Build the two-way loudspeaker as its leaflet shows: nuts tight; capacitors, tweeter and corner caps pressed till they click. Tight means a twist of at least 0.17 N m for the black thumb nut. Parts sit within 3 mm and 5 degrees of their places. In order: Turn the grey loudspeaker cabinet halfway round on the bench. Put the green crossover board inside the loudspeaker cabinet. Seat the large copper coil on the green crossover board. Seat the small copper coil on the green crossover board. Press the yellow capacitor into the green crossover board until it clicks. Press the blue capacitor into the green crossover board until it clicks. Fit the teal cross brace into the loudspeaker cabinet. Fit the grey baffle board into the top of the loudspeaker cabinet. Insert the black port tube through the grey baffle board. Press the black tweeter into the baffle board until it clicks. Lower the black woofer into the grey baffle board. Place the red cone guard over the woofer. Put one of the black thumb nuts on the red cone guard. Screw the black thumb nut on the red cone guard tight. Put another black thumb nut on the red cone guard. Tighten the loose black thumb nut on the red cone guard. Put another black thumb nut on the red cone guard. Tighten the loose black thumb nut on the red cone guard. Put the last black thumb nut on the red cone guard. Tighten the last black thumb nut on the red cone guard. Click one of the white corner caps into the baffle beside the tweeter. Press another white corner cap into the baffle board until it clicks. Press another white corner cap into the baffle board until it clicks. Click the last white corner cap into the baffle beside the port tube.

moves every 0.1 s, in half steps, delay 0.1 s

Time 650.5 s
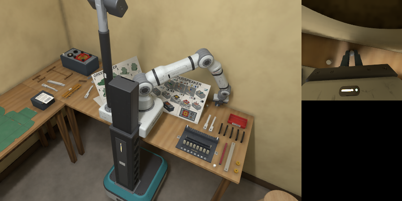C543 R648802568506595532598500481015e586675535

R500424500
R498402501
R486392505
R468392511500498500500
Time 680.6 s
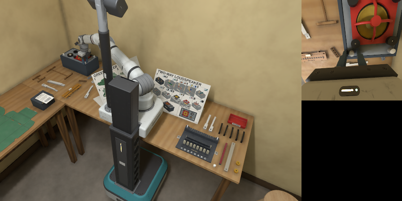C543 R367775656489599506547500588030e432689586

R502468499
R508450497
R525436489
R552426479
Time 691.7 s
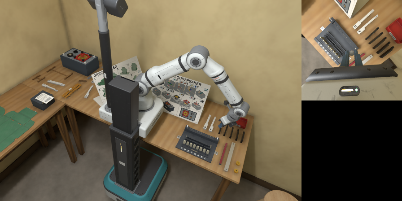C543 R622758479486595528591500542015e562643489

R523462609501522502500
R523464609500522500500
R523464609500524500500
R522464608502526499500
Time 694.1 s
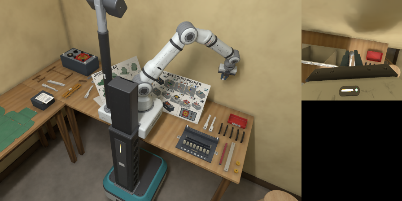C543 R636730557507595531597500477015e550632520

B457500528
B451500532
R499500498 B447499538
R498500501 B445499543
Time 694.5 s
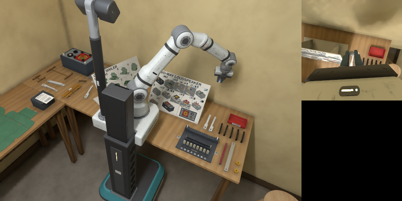C543 R625730547506595532598500482015e541632506

B443498545
B444498545
R500500500 B446498545
B450498543
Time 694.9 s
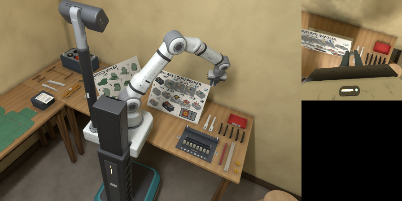C543 R611730537503595532599500490015e530632489

B455497540
B463497536
B471497529
B479497520
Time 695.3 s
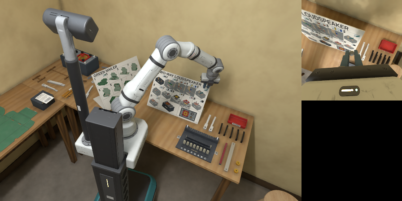C543 R598729532501595532600500498015e522632479

R502500499 B489497512
R503500498 B497497509
B500497513
B500496523
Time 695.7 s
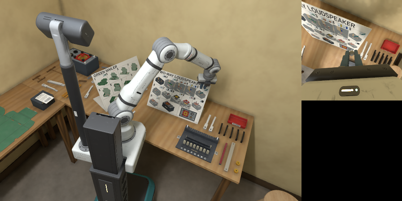C543 R595729531500595532600500500015e520632477

B500497535
R498498501 B500497548
B500497561
B500497573
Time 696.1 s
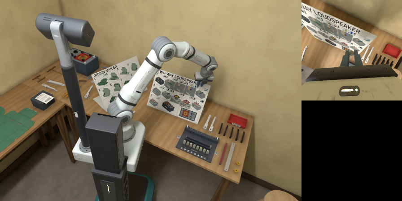C543 R588730540498595532600500507015e517632481

R500500500 B500498583
R498500501 B500499594
B501499604
R498500501 B500500612
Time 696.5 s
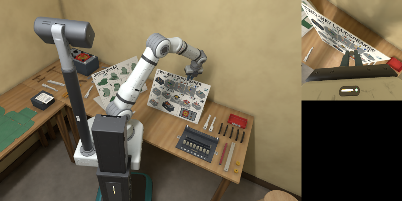C543 R571729559493595531597500523015e509632490

R500500500500498500500 B501501618
R498500501 B501502620
B501503622
B500504620
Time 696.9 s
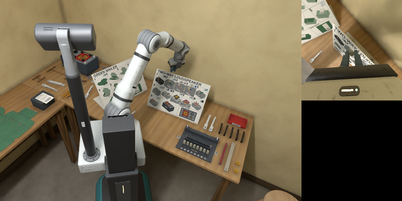C543 R540729581485595529589500546015e497632499

B501506619
B502509611
B501508609
B499508604
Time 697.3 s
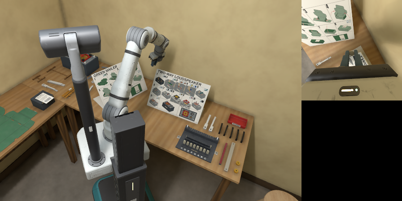C543 R504730595479595524575500566015e482632506

R508500497 B501512590
B500513577
B498512569
B498515556
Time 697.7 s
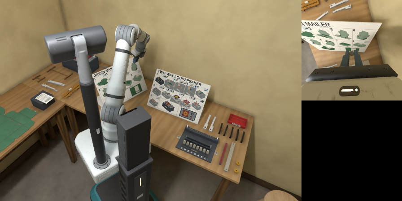C543 R473730601475595520560500580015e470632509

R500500500500502500500 B498516542
B497516532
hold
R504500499
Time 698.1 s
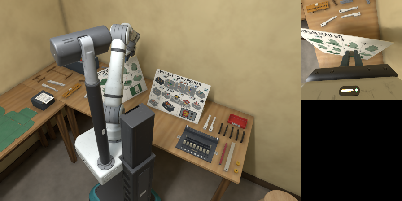C543 R460730601473595518555500584015e465632509

hold
hold
hold
R502498499
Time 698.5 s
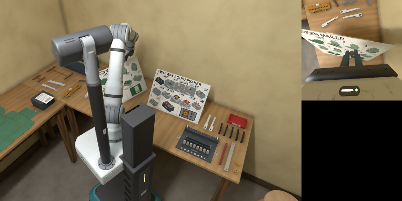C543 R459730601473595517554500584015e465632509

hold
hold
hold
B501500500
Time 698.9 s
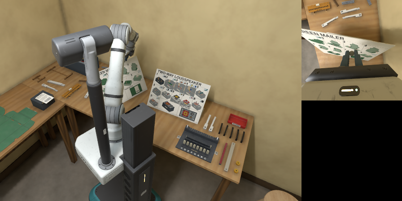C543 R459730601473595517554500584015e465632509

B505500501
B511500502
B519500505
B528500504
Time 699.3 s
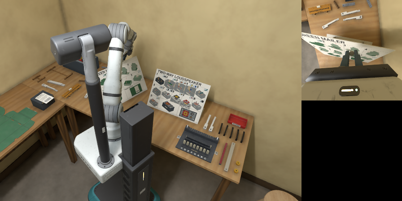C543 R453729605473595517552500585015e460632513

B536500503
B542499504
B546499506
B547499509
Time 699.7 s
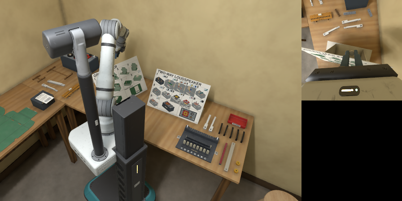C543 R438730617472595516551500586015e447632525

B547500511
B545500512
B541500511
B534500509
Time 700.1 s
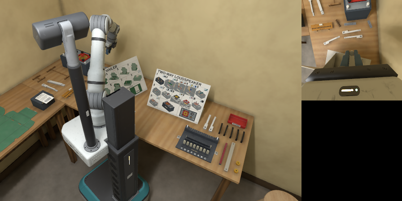C543 R420730629472595516548500588015e432632537

B525501506
B516501503
B508502500
B507502499
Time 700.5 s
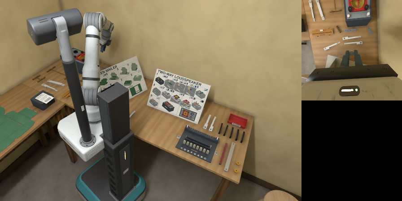C543 R413730634472595515547500588015e426632543

B512502498
B521502496
B530501494
B537501489
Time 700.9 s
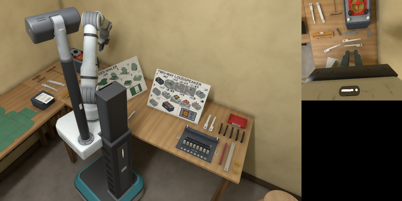C543 R406729639472595515547500588015e419632548

B542500486
B545500483
B548499480
R500500500 B548498477
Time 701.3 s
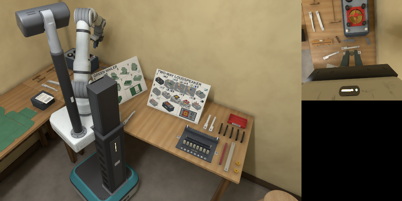C543 R393729652472595515547500588015e406632560

B546498477
B542497479
B536497481
B529496484
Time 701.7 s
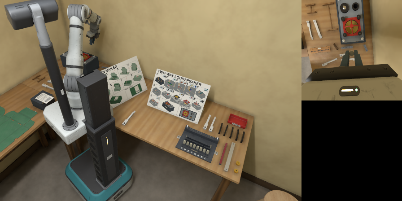C543 R385730664472595516550500587015e395632572

B521496489
B511495494
hold
hold
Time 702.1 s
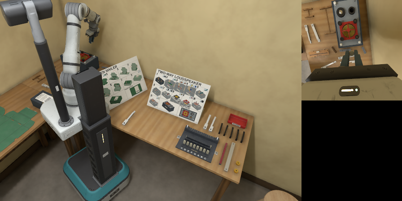C543 R384730668473595517551500586015e392632576

hold
hold
hold
hold
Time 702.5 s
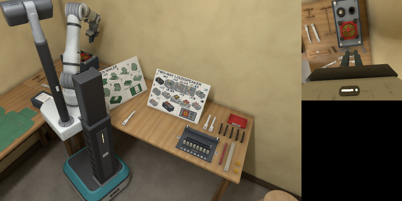C543 R384730668473595517551500586015e392632576

hold
hold
hold
R492504506 B500500500
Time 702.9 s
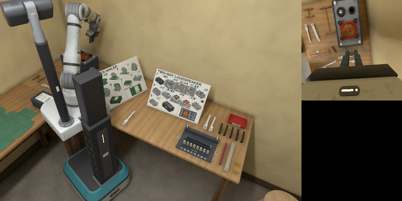C543 R384730667473595517551500586015e392632575

R481510514500502500500
R464522529500506500500
R449530542500508500500
R433542554500510500500
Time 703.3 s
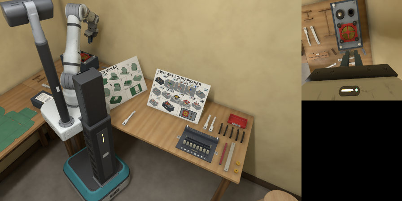C543 R378734672473595517554500584015e390635580

R423546561500512500500
R418548565500512500500
R418548565503512500500
R420548566503514500500
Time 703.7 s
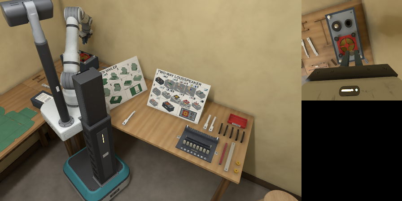C543 R361743686475595519561500579015e382646591

R418548565501514502500
R418548565500512500500
R418550565502512499500
R420548566503512500500
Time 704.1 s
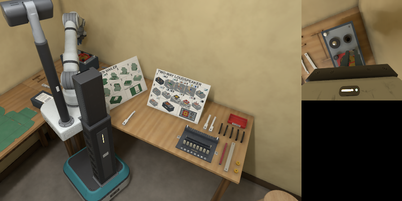C543 R344753699477595522568500573015e372661602

R421546565501512502500
R429542559501512502500
R439536549502510499500
R456524535502506499500
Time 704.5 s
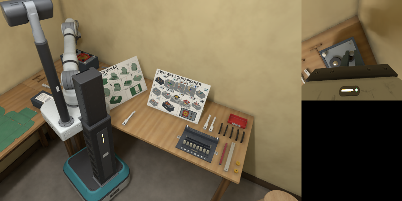C543 R329762711479595524574500567015e364682610

R474516522501504502500
R490506510
hold
R500498500
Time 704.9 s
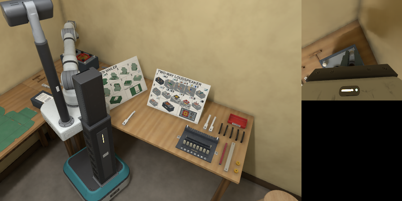C543 R326764714479595525575500566015e362689612

hold
hold
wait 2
R502506499
R502514499
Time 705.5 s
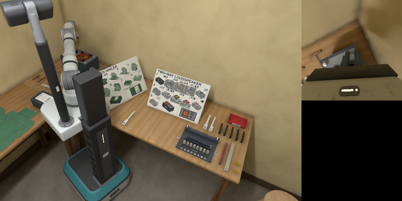C543 R326765714478595525575500566015e362689612

R502522499
R500526500
R502528499
R500528500
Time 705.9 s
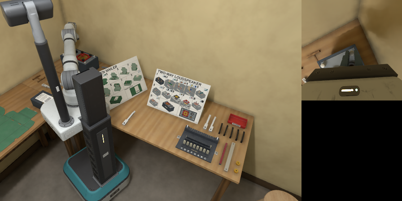C543 R326769714479595525575500566015e362691612

R500522500
R500516500
R500514500
hold
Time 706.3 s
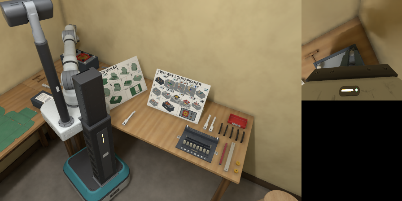C543 R326774714478595524575500566015e362693613

hold
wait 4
R500508500
R500514500
R500520500
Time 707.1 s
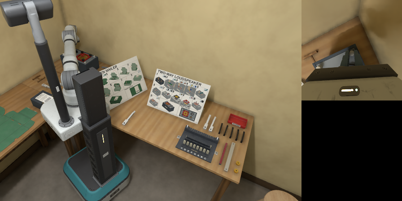C543 R326774714478594525575500566015e361693613

R500526500
R500528500
R501528502
R501530502
R501528502
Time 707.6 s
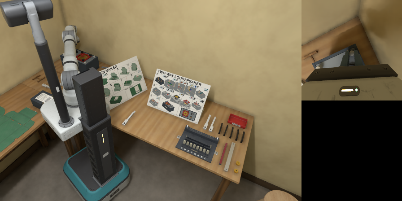C543 R326774713478594526575500566015e362693613

R501522502
R501514502
R501508502
R501502502
R501502502499500498500
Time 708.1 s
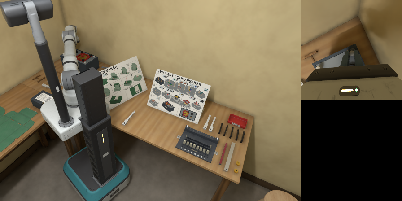C543 R326774713478594525575500566015e362693613

hold
hold
hold
hold
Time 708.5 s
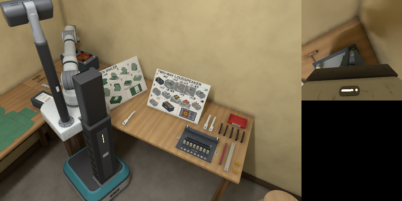C543 R326774713479595525575500566015e361693613

R501502502500500500540
R501502502500500500540
R500502500500500500540
R500500500500500500538
hold
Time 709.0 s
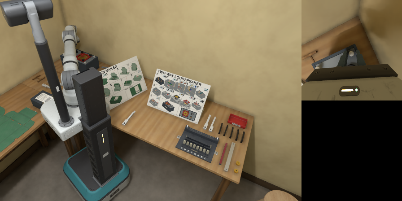C543 R326774714479595525575500566035e361693613

hold
hold
hold
R500494500
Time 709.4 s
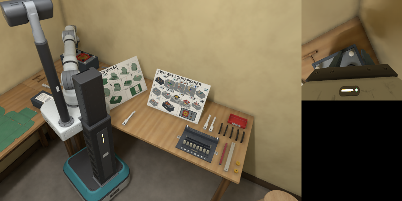C543 R326774714479595525575500566060e361693613

R500486500
R500470497
R504454492499500498500
R515438479498500497500
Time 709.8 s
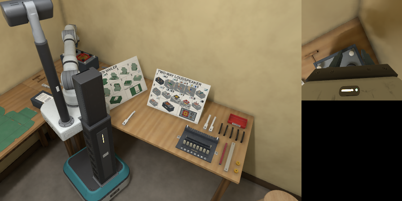C543 R326770713479595525575500566060e362689612

R532428459495500496500
R548424440494500495500
R557428429492500493500
R559438422490500493500
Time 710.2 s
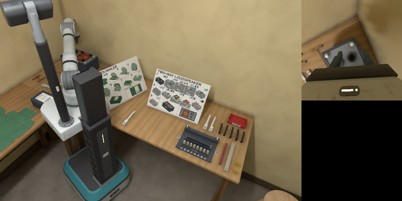C543 R333756704482596522575499566060e366668605

R561442421490500493500
R565444420488500491500
R566444417487500489500
R567448416486500488500
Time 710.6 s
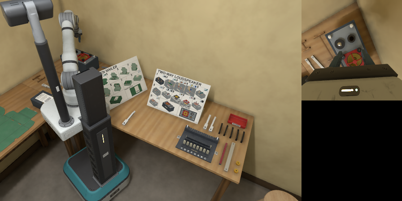C543 R346744688487598515575500566060e372650593

R568450418485500486500
R564454421483500487500
R555460430483500487500
R544470445487500489500
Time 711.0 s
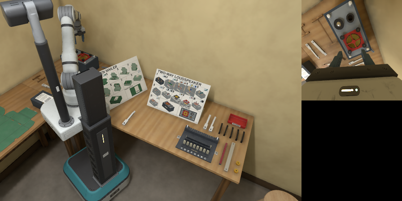C543 R359734672495600506575500566060e376638583

R530480463491500492500
R517488480
R507496492496500498500
hold
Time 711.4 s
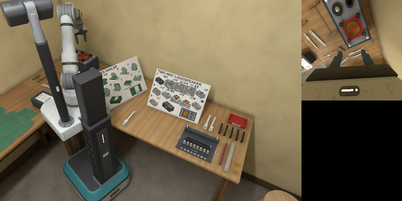C543 R365730665500600501575499566060e377636580

hold
hold
hold
hold
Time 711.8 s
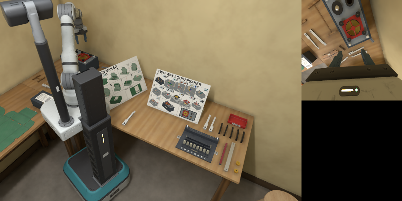C543 R365730665500600500575500566060e377636580

hold
hold
hold
hold
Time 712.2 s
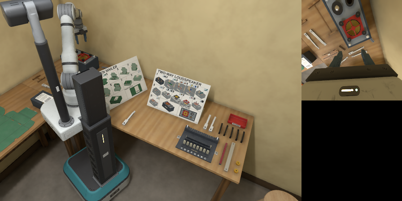C543 R365730665500600500575500566060e377636580

hold
hold
hold
hold
